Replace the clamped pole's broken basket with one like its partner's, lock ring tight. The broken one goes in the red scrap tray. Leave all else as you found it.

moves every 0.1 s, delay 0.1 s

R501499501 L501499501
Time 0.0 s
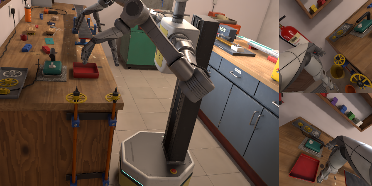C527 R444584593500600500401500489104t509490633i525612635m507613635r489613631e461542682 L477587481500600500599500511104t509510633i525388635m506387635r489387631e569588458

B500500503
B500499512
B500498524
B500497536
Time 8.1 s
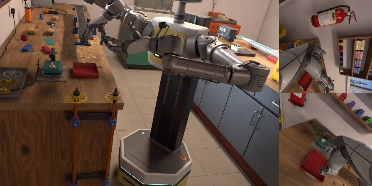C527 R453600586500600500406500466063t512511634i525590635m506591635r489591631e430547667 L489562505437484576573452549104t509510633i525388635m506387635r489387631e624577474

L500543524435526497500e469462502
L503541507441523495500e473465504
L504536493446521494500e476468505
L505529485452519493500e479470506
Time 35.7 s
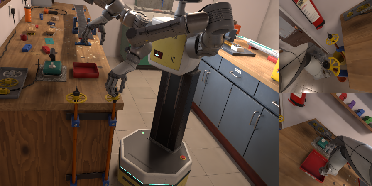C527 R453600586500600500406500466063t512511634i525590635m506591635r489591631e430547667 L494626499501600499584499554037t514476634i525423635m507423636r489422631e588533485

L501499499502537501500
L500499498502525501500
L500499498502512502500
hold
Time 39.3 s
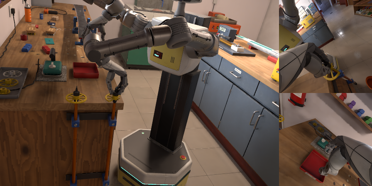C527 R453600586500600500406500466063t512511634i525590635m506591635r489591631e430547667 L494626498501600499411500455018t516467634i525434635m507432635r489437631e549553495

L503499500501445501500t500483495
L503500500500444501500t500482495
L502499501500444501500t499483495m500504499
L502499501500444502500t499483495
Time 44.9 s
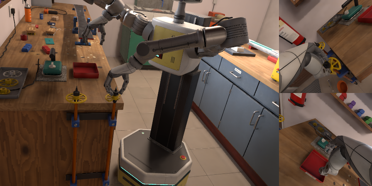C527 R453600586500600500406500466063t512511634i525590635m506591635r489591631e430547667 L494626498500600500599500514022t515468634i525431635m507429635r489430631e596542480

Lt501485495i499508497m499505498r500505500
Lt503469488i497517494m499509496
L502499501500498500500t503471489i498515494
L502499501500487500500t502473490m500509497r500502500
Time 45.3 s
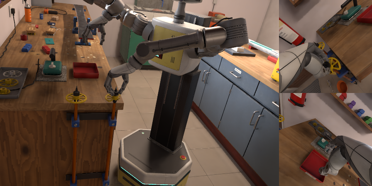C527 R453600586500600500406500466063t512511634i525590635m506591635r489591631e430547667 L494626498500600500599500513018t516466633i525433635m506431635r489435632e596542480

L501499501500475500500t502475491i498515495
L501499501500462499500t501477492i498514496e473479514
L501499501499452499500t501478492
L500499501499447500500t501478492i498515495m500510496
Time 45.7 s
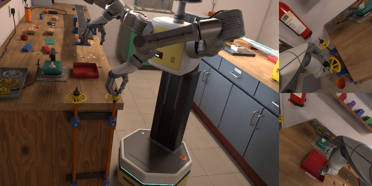C527 R453600586500600500406500466063t512511634i525590635m506591635r489591631e430547667 L494626498500600501590499543017t516465633i525432635m506431636r489436631e591535483

L500499500499445500500t501478492i497514495
L501499500499445500500t501480493i497512495m500509496e449496524
L501499500499444499500t501482494i498511496m499508497
L501499500500444499500t500483494i498510496
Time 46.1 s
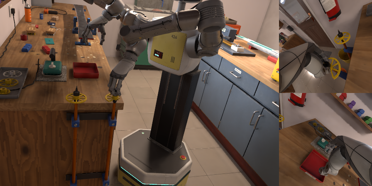C527 R453600586500600500406500466063t512511634i525590635m506591635r489591631e430547667 L494626498499600501535500593018t516466633i525433635m507431635r489436631e572531491

L502499500500445499500t500482494
L502499500500445499500t500482494i498510497m500507497
L502499500500445499500t501480493i499511496m500508497e468519513
L503499500500445500500t501479493i499512496
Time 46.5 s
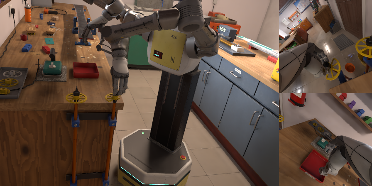C527 R453600586500600500406500466063t512511634i525590635m506591635r489591631e430547667 L493625498500600500450500587018t516466633i525433635m506431635r489436631e553537499

L503499500500445500500t501478493i498513496m500509497r500501500
L503499500500446500500t501478492
L503499500500445500500t500478492
L503500501501445500500t500479493i498512496
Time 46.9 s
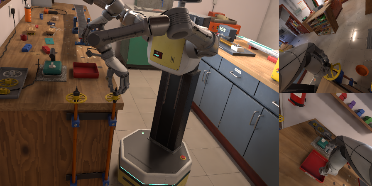C527 R453600586500600500406500466063t512511634i525590635m506591635r489591631e430547667 L493625498500600500406500535018t516466634i525433635m507431635r489437631e548545499

L503500501501445500500t500480493i498511496m500508497
L503499501501446501500t500481494
L503499501500446501500t500481494i499510497m500507497
L502500501500445501500t500482494i499509497
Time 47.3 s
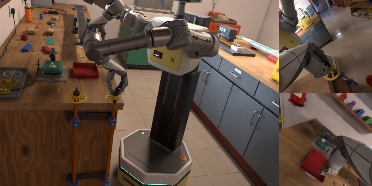C527 R453600586500600500406500466063t512511634i525590635m506591635r489591631e430547667 L494625498500600500409500459018t516467634i525433635m507432635r489437631e549555494

L502500501501445501500t500482494
L502500500501445501500t499482495m499506498
L503499500501444501500t499482495
L503499501500444502500t499482495
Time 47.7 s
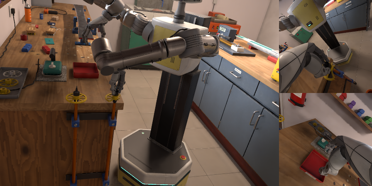C527 R453600586500600500406500466063t512511634i525590635m506591635r489591631e430547668 L494625498501600499473500404018t516467634i525434635m507432635r489437631e567558483

R502499500 L502499501500445502500t499482494e552490482
R504499495500499500500 L502499501500445502500t499483495i499508498
R506500489 L502499501500446502500t499483495
R511502477500498500500e492498465 L502499501500453502500t499483495
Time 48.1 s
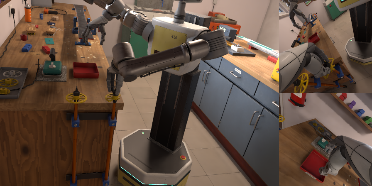C527 R454600586500600500406500466063t512511634i525590635m506591635r489591631e429547666 L494625498502600499541499409018t516467634i525434635m506432635r489437631e583554478

R516503466500496500500 L502498501501462502500t499484495i498508497
R520503456500495500500 L501493500500477502500t499486496i498507498
R522504452500494500500 L501487501t498486496m500506498
R523504450500494500500 L501478501t498486496i499507498
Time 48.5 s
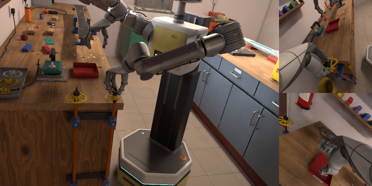C527 R460601573500600500408500461063t512511634i525590635m506591635r489591631e427546648 L494624498501600500582500443018t516467634i525433635m506432636r489437631e593545479

R523504450500494501500 L502472501t498487496
R524504450499494500500e509502441 L506468499t498487496
R524504449499494500500e515492447 L511469497t498488496
R524504450499495500500e518491451 L523476492t498488496e522489502
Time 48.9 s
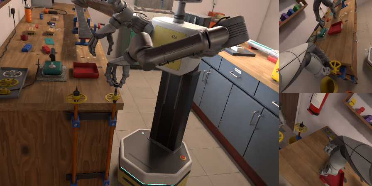C527 R469603552500600501411501454063t512511634i525590635m506591635r489591631e429547622 L495614498500600500583500444019t516467634i525433635m506431636r489437631e596540480

R523503449499494500500e518497452 L535486487t498487496
R523504449498494500500 L546494482t498485495i499508497
R523504449498494500500 L551499479t498483495i499509497
R523504450499494500500 L554501478t498483495
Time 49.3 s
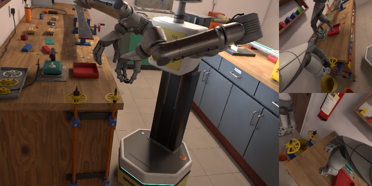C527 R481606529500600501416501446063t512511634i525590635m506591635r489591631e439546597 L510608492499600500583500444018t516467634i525433635m506431636r489437631e615537481

R522504450499494500500 L555502479t498482494i499510497m500507497
R521506452498495500500 L555503479t498482494
R519508456498495500500 L553503479t498482494
R514508466499496500500 L553503479t498483494i498509497
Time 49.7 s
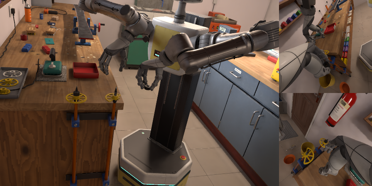C527 R489608510500600501420501440063t512511634i525590635m506591635r489591631e447548585 L530609484499600500583501444018t516467634i526433635m506431636r489437631e631540483

R509507477499497500500 L553503479t498483495
R505504488498498500500 L551503481t497483495
R502502494 L546503483t497482494
R501501497499499500500 L534501487t497482495
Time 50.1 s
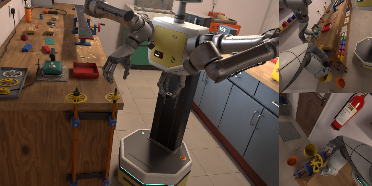C527 R495611499500600501423500437063t512511634i525590635m506591635r489591631e453550577 L552610476499600500583501444018t516467634i525433635m506431636r489437631e649545489

R500501499 L521501491t497483495
L510500496t497483495
Lt497484495i499508497
Lt497485495m500506498
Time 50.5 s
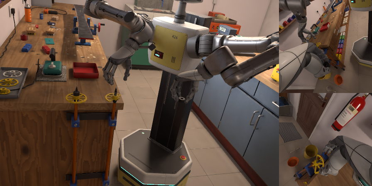C527 R495611498500600500423500436063t512511634i525590635m506591635r489591631e453551576 L563611472499600500583500444018t516467634i525433635m506431636r489437631e656547493

Lt497485495
Lt497485495
R500499501 Lt497483495
L499499502t497483494i498509497m500507497
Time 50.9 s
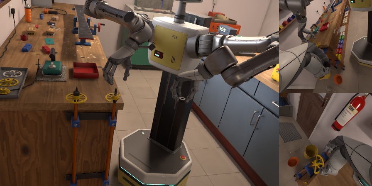C527 R495611498500600500423500436063t512511634i525590635m506591635r489591631e453551576 L563611472500600500583500444018t516467634i525433635m507431636r489437631e656547493

L498499503t497482494e496496499
Lt497483494
Lt497482494i499510497
Lt497481494m500508497
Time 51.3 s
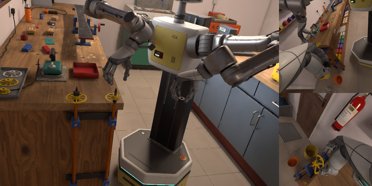C527 R495611498500600500423500436063t512511634i525590635m506591635r489591631e453551576 L562611472500600500583500444018t516466634i525433635m507431636r489437631e656546493

Lt497480493i499511497
R500501502t501503500i500497500m500497500r500497500 Lt497481494
R498506502t501507500i500493500m500493500r500493500 Lt497481494i498510497
R497514502t502510500i500490500m500491500r500491500 Lt496482494i498509497
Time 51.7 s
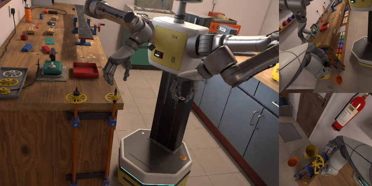C527 R495612498500600500423500436060t512513634i525589635m506589635r489590631e453551576 L562611472500600500583500444018t516466634i526434635m507431636r489437631e656546493

R497523502t502511500i500489500m500490500r500490500 Lt496483494i498508497m499507497
R498529502t502510500i500489500m500489500r500489500 Lt496484495m499507498
R499531501t501509500i500490500m500489500r500489500 Lt496484495
R500527501t501509500i500490500m500489500r500489500 Lt496483494i499509497
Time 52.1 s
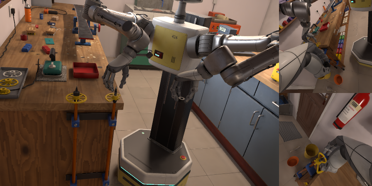C527 R494622498500600500423500436033t514525634i525575635m506576635r489576631e452556576 L562611472500600500583500444018t516466634i525433635m506431636r489437631e656546493

R500520502t501508500i500495500m500495500r500495500 Lt496483494m500507497
R500512502t500503500i500497500m500496500r500496500 Lt496483495
R500505502t500503500i500499500m500499500 Lt496483495
Rt500508497i499493498m500497498r500495500 Lt496483494m500508497
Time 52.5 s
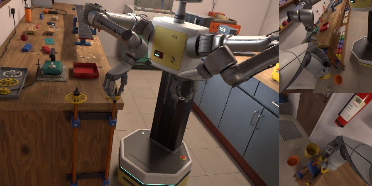C527 R494630498500600500423500436020t515532634i525569636m506568636r489568631e452561574 L562611472500600500583500444018t516466634i525433635m506431636r489437631e656546493

Rt502518494i498488496m500494498r500495500 Lt496483494m500507497
Rt502521492i498486495m500493497 Lt496483494
Rt501515496i499490497m500495499 Lt496483494
R499496502t501514496m500495498 Lt496481494i498510497m500508497
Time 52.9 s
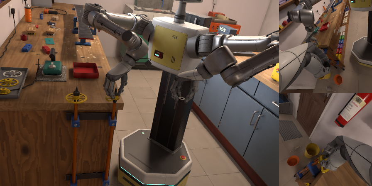C527 R494630498500600500423500436017t516535633i525568635m506567635r489563631e452561574 L562611472500600500583500444018t516466633i525433635m507431636r489437631e656546493

R499490501t501513496 Lt496481494
R500481501t500512496 Lt496480494
R500473501t500511497i498491498m500496499 Lt496481494
R500467502t500510497i498492498 Lt496482494
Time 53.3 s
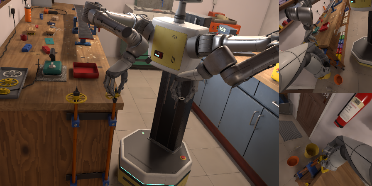C527 R494623498500600500423500436017t516534634i525567635m506567635r489563631e452557575 L562611472500600500583500444018t516466634i525433635m507431636r489437631e656546493

R500465502t500510497 Lt495483494
R498466505500501499500t500509497i499493497m500497498 Lt495483494i499509497m500507497
R494471512500503500500t500509498i499493498 Lt495484494
R489479523500505500500t500509498i499494498m500498499 Lt495484494
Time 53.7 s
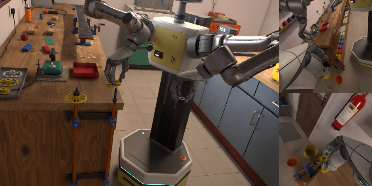C527 R493610500500600500422500437018t516533634i525567635m506567635r489563631e452550578 L562611472500600500583500444018t516466633i526433635m507431636r489437631e656546493

R482489537500507500500t500513496i499492497m500497499 Lt495483494
R477499546500509500500t501514496i499491497m500496499 Lt496480493i498510496m499508497
R473506551500511500500t501516495i499490497 Lt496478492i498512496m499509497
R472511553501511500500t501518494i498488496m500494498 Lt496477492
